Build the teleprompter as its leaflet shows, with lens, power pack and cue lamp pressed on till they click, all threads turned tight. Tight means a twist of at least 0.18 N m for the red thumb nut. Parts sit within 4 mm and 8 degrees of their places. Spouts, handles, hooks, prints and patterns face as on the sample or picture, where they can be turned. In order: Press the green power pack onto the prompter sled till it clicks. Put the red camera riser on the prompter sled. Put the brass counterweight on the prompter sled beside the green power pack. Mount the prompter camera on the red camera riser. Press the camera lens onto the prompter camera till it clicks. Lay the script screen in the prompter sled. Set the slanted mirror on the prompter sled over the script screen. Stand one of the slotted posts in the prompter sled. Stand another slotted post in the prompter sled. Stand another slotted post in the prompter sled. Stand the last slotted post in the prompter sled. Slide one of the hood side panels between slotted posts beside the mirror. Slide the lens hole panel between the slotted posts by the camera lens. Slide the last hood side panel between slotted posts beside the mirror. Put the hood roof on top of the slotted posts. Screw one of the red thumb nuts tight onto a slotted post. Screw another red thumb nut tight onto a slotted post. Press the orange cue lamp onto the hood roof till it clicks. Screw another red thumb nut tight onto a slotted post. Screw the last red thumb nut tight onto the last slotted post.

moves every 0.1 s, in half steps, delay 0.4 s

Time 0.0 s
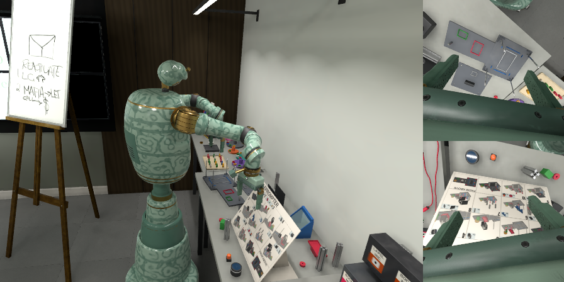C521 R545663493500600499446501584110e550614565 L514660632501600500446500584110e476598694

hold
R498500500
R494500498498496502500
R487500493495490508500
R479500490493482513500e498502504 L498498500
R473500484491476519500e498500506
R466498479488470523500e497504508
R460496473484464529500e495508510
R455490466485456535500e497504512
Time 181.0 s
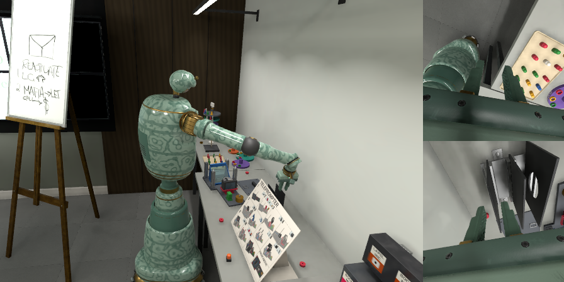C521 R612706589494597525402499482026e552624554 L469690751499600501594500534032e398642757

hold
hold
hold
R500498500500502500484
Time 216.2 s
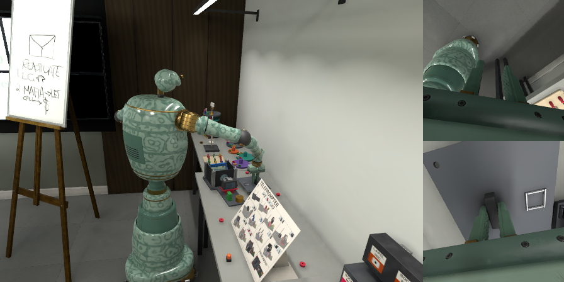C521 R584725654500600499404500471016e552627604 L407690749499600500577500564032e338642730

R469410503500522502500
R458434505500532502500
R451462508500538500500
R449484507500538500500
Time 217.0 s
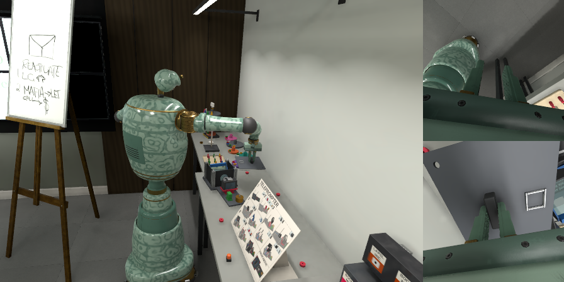C521 R573691656500600500400500498016e554608592 L407690749499600500577500564032e338642730

R449498507500538502500
R449496507500538502500
R450496505500540500500
R447498507500540500500e500486510
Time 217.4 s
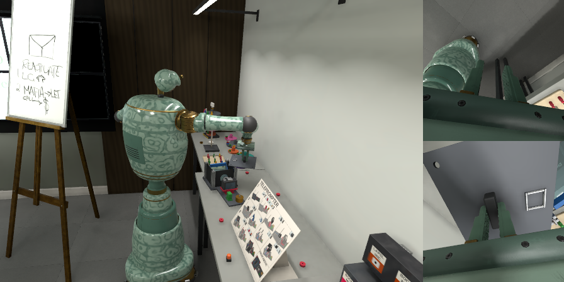C521 R561690658500600499404501529016e554606592 L407690749499600500577500564032e338642730

R447498507502538500500e500486518
R447496507502538500500
R448498505500538502500
R449494507500538502500
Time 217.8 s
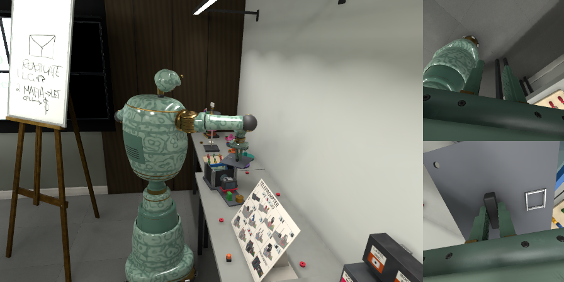C521 R551690659500600499416501555016e554604594 L407690749499600500577500564032e338641730

R448498505500540502500
R449498507500538500500
R454500506500536500500
R458504505500532500500
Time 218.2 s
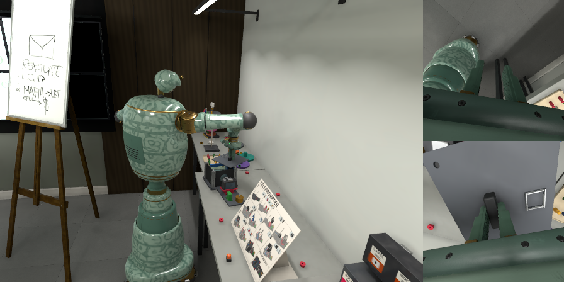C521 R541689661500600500432500573016e554602597 L408690749499600500577500564032e338642731

R467518503500524500500
R477528501500514502500
R489520502502506502500
R498506500502502500500
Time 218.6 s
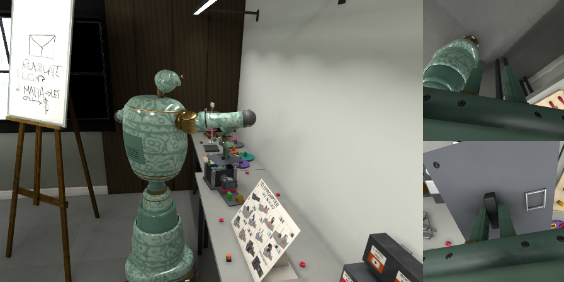C521 R530689662500600499458501591016e554601604 L407690749499600500577500564032e338642731

hold
hold
R500510500
R500520498498500502500e499522504
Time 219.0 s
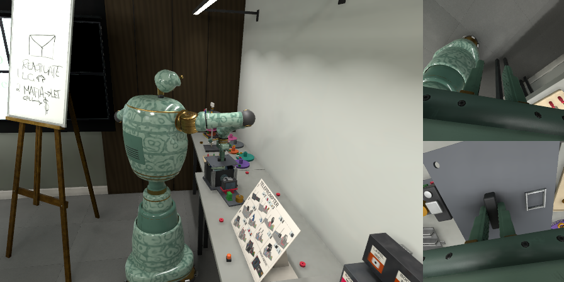C521 R526694663499600499466501594016e554603607 L407690749499600500577500564032e338642731

R498518498e500526500
R500512498e501520496
R500508498e500514498
R500506500
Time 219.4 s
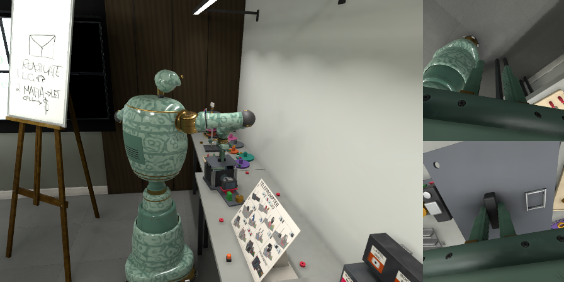C521 R526695663500600500467500594016e554603607 L407690749499600500577500564032e338642731

R500506500
R498506500
hold
R500500500
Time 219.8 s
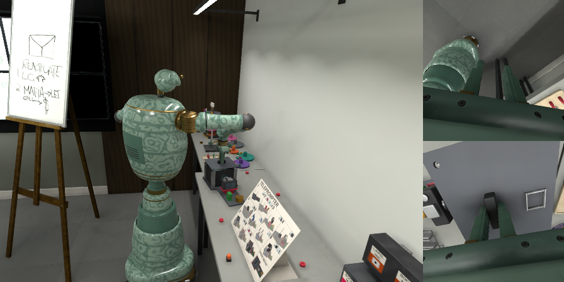C521 R526698662499600498466501594016e554608606 L407690749499600500577500564032e338642730

hold
hold
R500504500
R500510500
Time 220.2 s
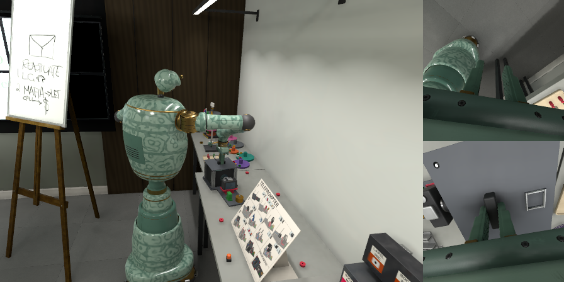C521 R526699662499600498466501594016e554608607 L407690749499600500577500564032e338642730

R498510500
R498508498
hold
hold
R500500500
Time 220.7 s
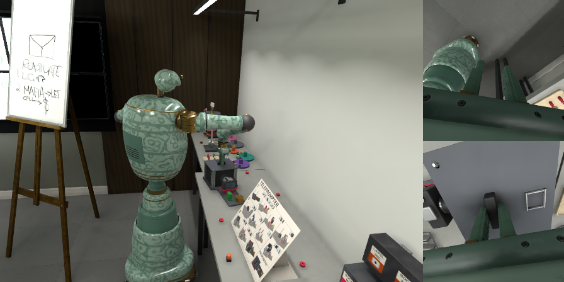C521 R526701662499600498466501594016e554610607 L407690749499600500577500564032e338642730

hold
R498500500500500500510
hold
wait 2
R500496500
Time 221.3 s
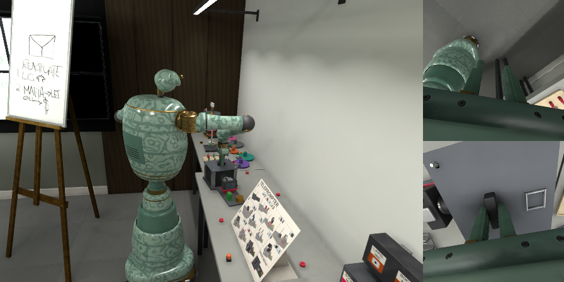C521 R526702662500600499466501594016e554610607 L407690749499600500577500564032e338642730

R500480500
R502460498
R511438494500496500500
R525430489498490500522
R554454479498478500500
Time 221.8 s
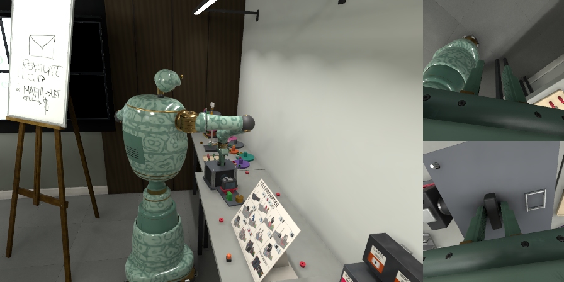C521 R526701662499600499466501594026e554609607 L407690749499600500577500564032e338642730

R581486469500468500500
R596508464500464500500
R596514464500464500500
R596514464500462500500
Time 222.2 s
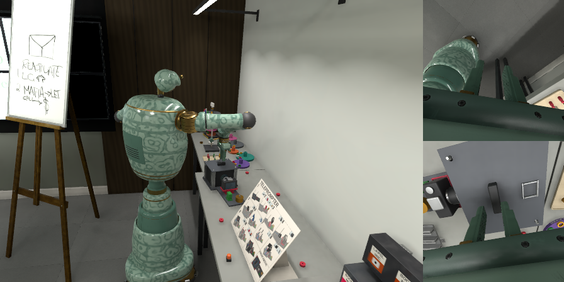C521 R528690661500600499464501593035e554604602 L407690749499600500577500564032e338642730

R594514463500462498500
R596514464500462498500
R596514464498462498500
R596514464498462500500
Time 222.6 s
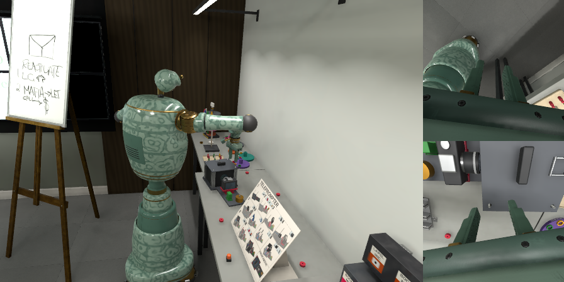C521 R546690655499600499442500581048e554606590 L408690749499600500577500564032e338642730

R594514465500462498500e499508496
R587512466500464498500e501506504
R576510470500470498500
R560508477500476498500
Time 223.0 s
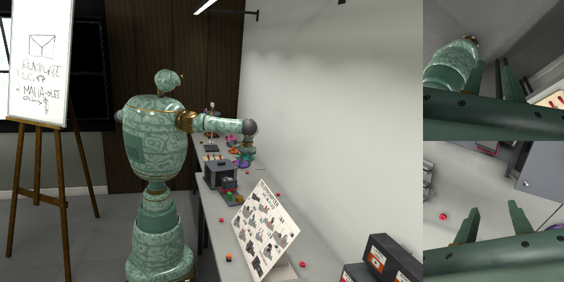C521 R567693647499600499422500562048e553609583 L407690749499600500577500564032e338642730

R542506485500482498500
R522502493
R508500500500496500500
hold
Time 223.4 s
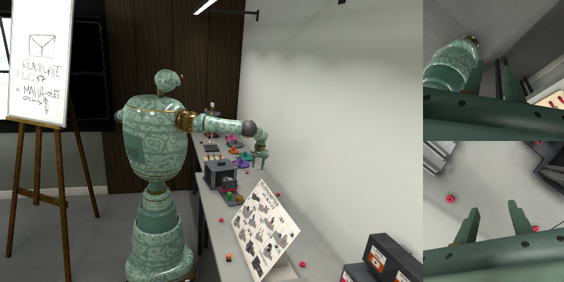C521 R585696640499600499409500541048e553611583 L407690749499600500577500564032e338642730

hold
hold
R498506500e499514496 L500506500e496488509
R498520500e500536492 L500520500e494482517
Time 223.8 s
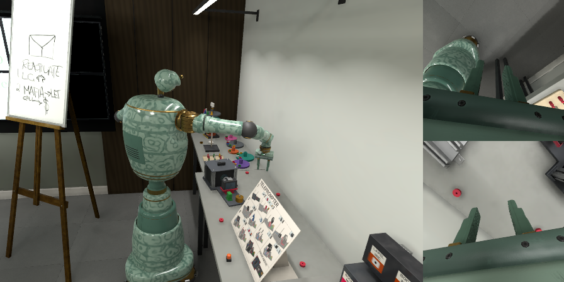C521 R591697638499600499406499533048e553612585 L407690749499600500577500564032e338642730

R498536498e500556490 L500534500e496490520
R500548500e502562492 L500544500e496504518
R500556500e503568495 L500552500e499516514
R500552500e503564497 L498552500e499522512
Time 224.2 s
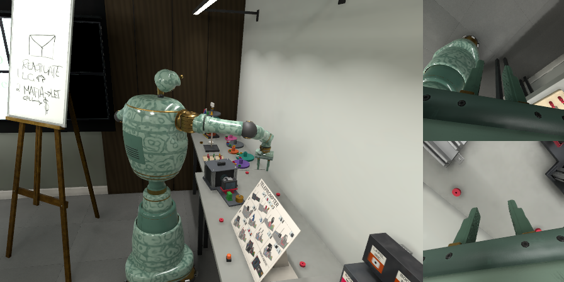C521 R591697638499600499406500533048e553613585 L407691749499600500577500564032e338641731

R500546498e503556495 L498546500e501524513
R500544498500500500500e503556495 L498544500500500500500e501524513
R498544500e503556495 L500544500e501526513
R498546500e503556497 L500544500e502528511
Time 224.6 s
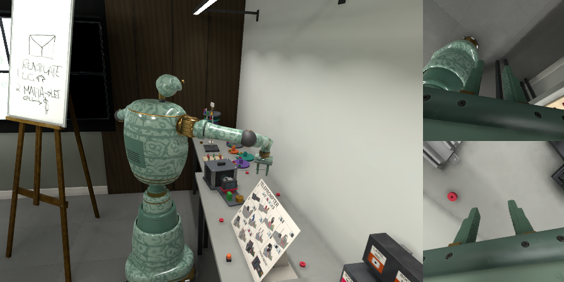C521 R591707638499600499406500533048e553626583 L408700749499600500577500564032e337641735

R500542500e503550497 L500542500e502526511
R500542498e503550497 L498542500e502526511
R500542500e503552497 L500542500e502526511
R498542500e503550495 L500540500e502524511
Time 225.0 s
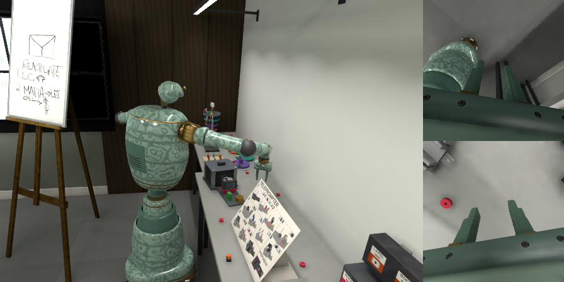C521 R591717638499600498406500533048e554638582 L408710749499600500577501564032e337647737

R500536500e504548493 L500536500e502520511
R500528500e504548493 L498530498e502514511
R498518500e502536492 L498520498e500508508
Re499520496 L498506500
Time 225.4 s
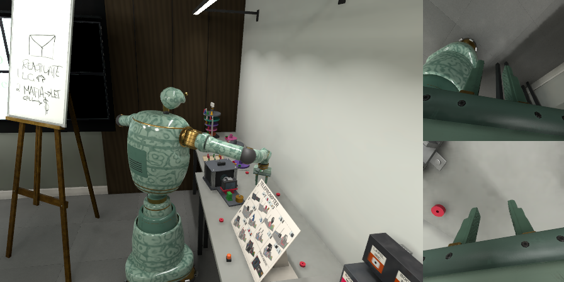C521 R591726638499600499406500533048e555649581 L407720749499600500577501564032e337652739

R500498500
hold
hold
hold
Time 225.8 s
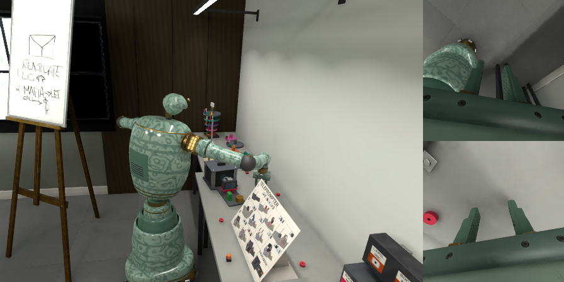C521 R591733638499600498406500533048e555658579 L407726749499600500577501564032e338656741

R513496495500496500500
R529492488500490498500
R547490482500482498500
R560488477500476500500
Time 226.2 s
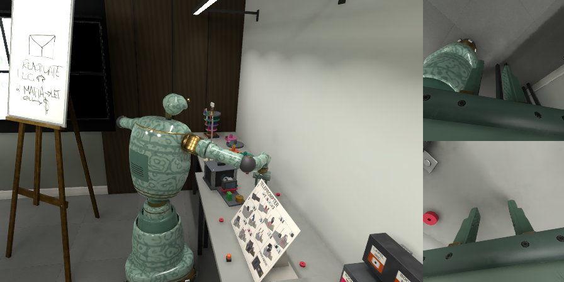C521 R591732638499600499406500533048e555659579 L407726749499600500577501564032e338655741

R570486472500472500500
R572486473502472500500
R570490472500474498500
R562496477500476498500
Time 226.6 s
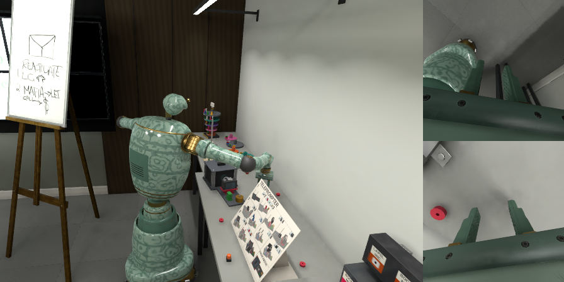C521 R597731636500600499403500526048e555659580 L407726749499600500577501564032e338655741

R547506482500480498500
R532512487500486498500
R518510494
hold
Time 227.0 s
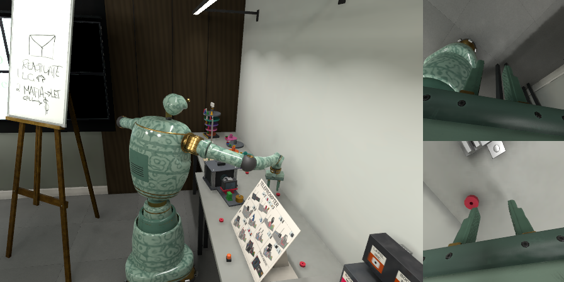C521 R611729630499600500400499507048e557660585 L407726749499600500577501564032e338655741

R500500498498500500500
hold
hold
R500512502
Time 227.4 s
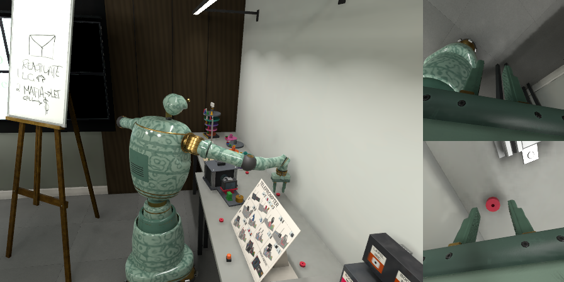C521 R619730627499600500400499496048e558662591 L407726749499600500577501564032e338655741

R500524502
R500528502
R500522500
R498512500
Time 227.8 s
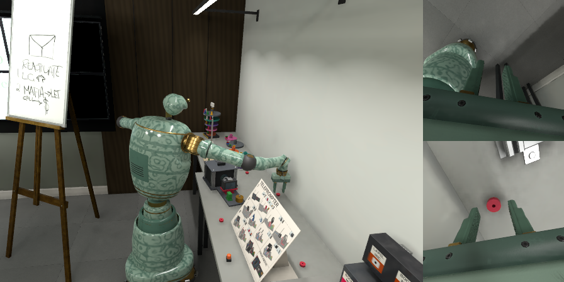C521 R619730627499600499400499496048e558662591 L407726749499600500577501564032e338655741

hold
R500500500
hold
hold
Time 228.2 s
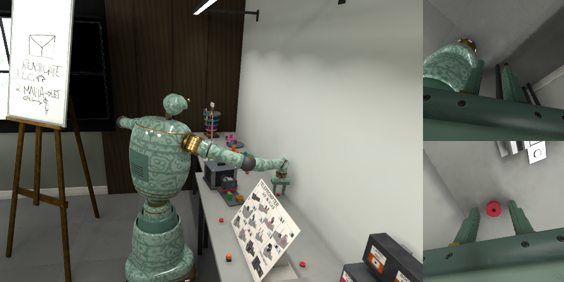C521 R619736628499600499400499496048e558665593 L407726749499600500577501564032e338655741

R498500500500498500484
R498500500500498500460
R500498498500500500468
R500498498
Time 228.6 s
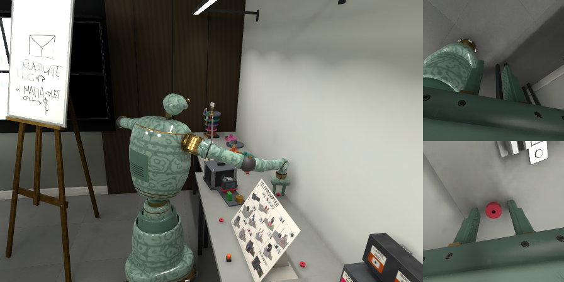C521 R619736628499600499400499496048e558665594 L407726749499600500577501564032e338655741

hold
R498496500
R494482501500498500500
R487464505500494500500
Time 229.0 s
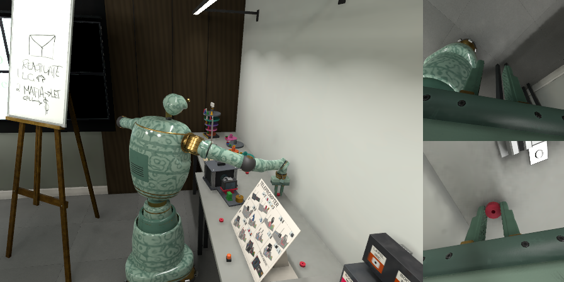C521 R619736628499600499400499495024e558665593 L407726749499600500577501564032e338655741

R468450513500484500500
R448446521500476500500
R429448525500470500500
R420452527500466502500
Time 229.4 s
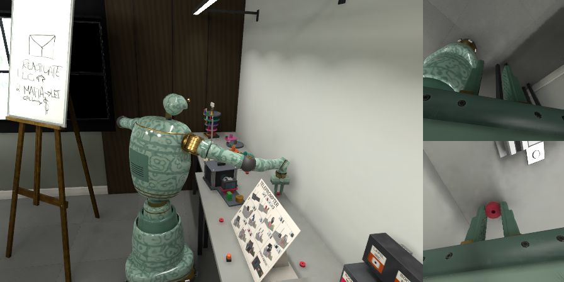C521 R618733628500600499400500493024e558663591 L407726749499600500577501564032e338655741

R417454531500464502500
R417454533500462502500
R417454533502462502500
R417452533502464502500
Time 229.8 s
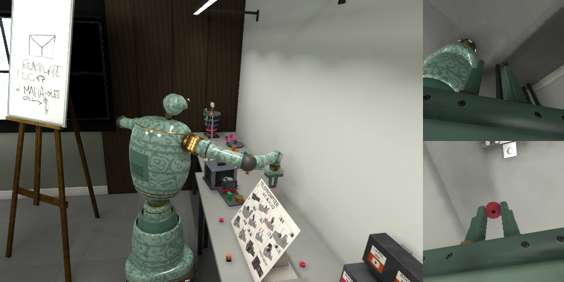C521 R607723632501600499403501476024e557659583 L407726749499600500577501564032e338655741

R417454533500464502500
R417454533500462502500
R417454533500462502500
R417454533500464502500
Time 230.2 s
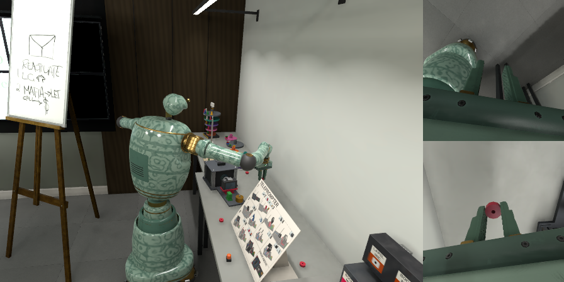C521 R587712640501600499414500449024e555654576 L407726749499600500577501564032e338655741

R417454533500464502500e510488521
R419454533500464502500
R424456530500466502500
R430462528500468502500
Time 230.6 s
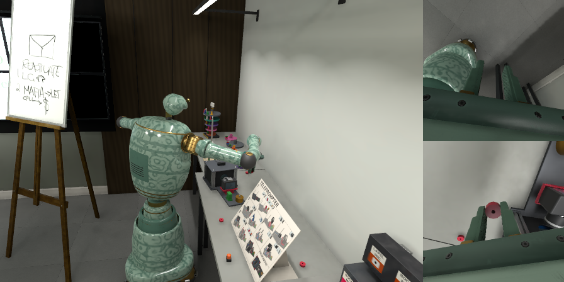C521 R570703647501600499431500428024e555653577 L407726749499600500577501564032e338655741

R446470521500476500500
R462480514500484500500
R480488508500490502500
R493496503500496502500
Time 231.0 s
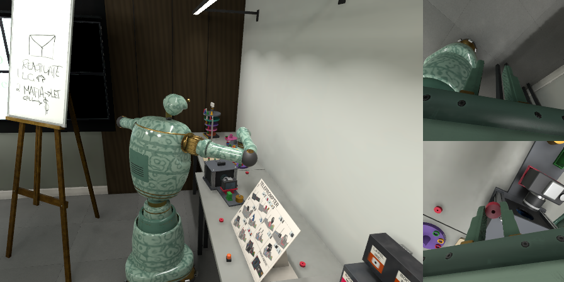C521 R554694653500600499451500413024e558651583 L407726749499600500577501564032e338655741

hold
hold
R496524499
R496546501500502500500
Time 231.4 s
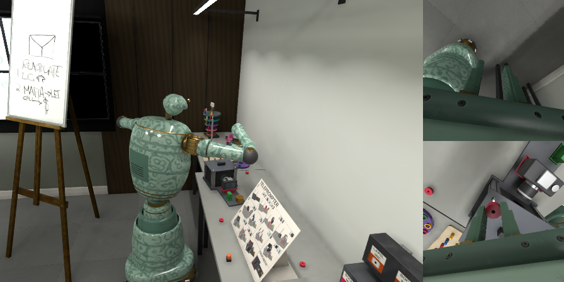C521 R550691655500600499458499409024e558650585 L407726749499600500577501564032e338655741

R498542500
R498520500
R498508500
R500508500
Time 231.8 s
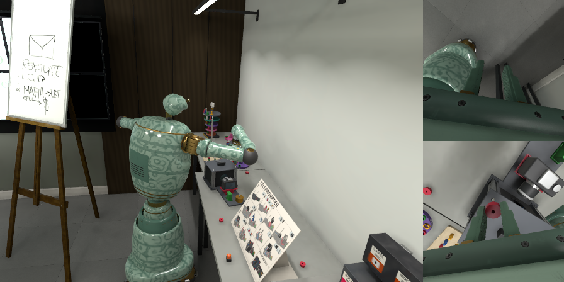C521 R549695655500600499458499409024e558651585 L407726749499600500577501564032e338655741

R500510500
R500512500
hold
R498500500
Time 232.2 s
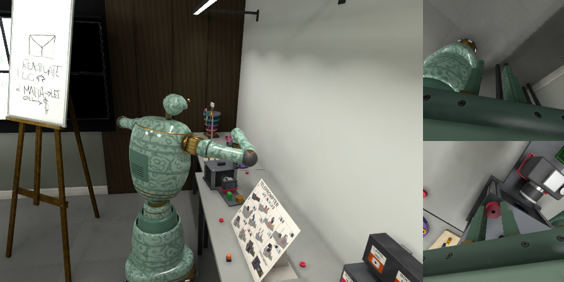C521 R549699655500600499457499410024e558653585 L407726749499600500577501564032e338655741

hold
hold
R498500500502542500500
R498500500502586500500
R498500500500606500500
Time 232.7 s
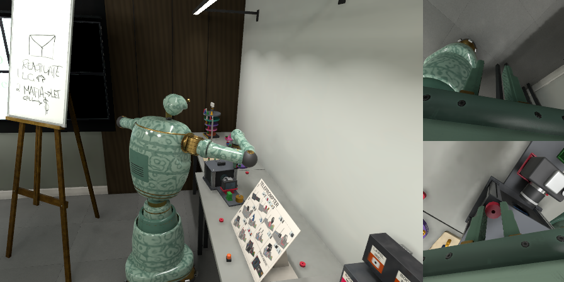C521 R549701655500600499457499410024e558654585 L407726749499600500577501564032e338655741

R498500500502606500500
R498500500502606500500
R498500500500608500500
R498500500500608500500
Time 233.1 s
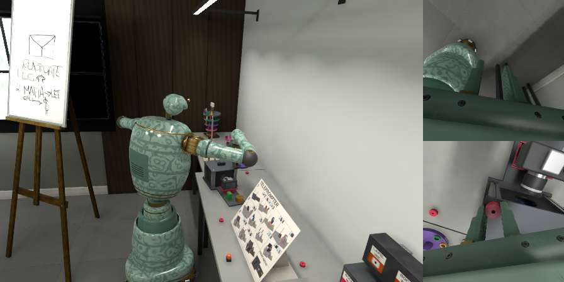C521 R549701655500600499420499440024e558652585 L407726749499600500577501564032e338655741

R498500500500608500500
R496500499500608500500
R496500499500608500500
R496500499500608500500
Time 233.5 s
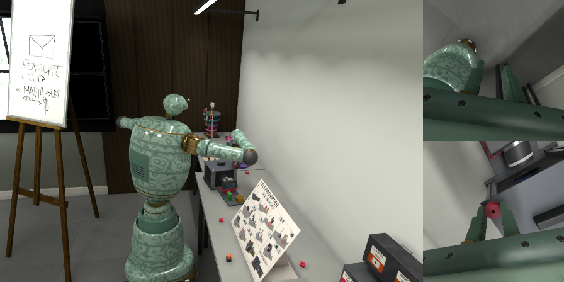C521 R549701656500600499400500504024e558651585 L407726749499600500577501564032e338655741

R496500499500606500500
R496500499500606500500
R496500499500608500500
R496500499500608500500
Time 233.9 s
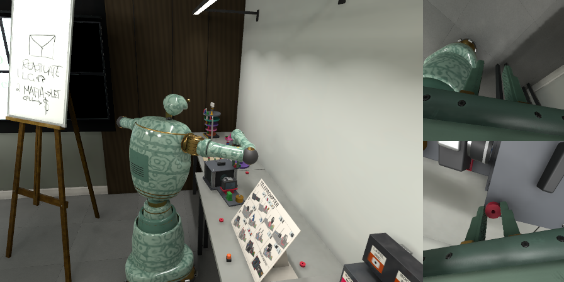C521 R549701655500600499431500572024e558649584 L407726749499600500577501564032e338655741

R496500501500600500510
R496500501500568500500
R498500502498524500500 L500500500
R500500500500464500500
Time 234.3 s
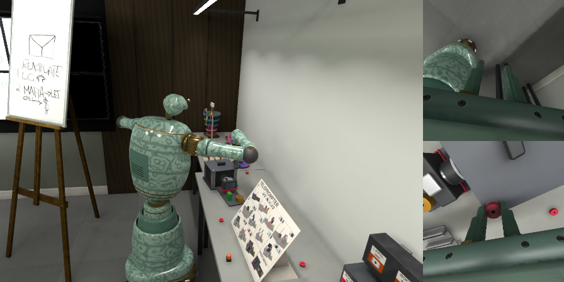C521 R549701655500600500501500600024e558648584 L407726749499600500577501564032e338655741

R500500498500414500500
R500498498500392500500
R498498500500386500500
R500500500500386500500
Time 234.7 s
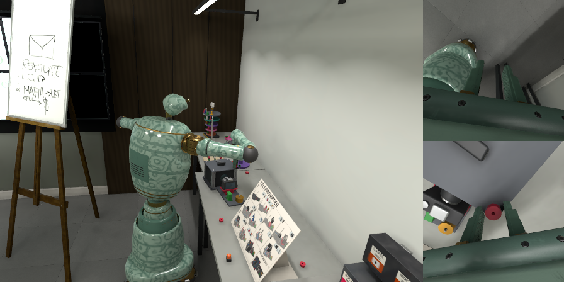C521 R549701656500600499536501593034e558647585 L407726749499600500577501564032e338655741

R500500498500386500500
R500500498500386500500
R498498500500386500500
R498498500500386500500
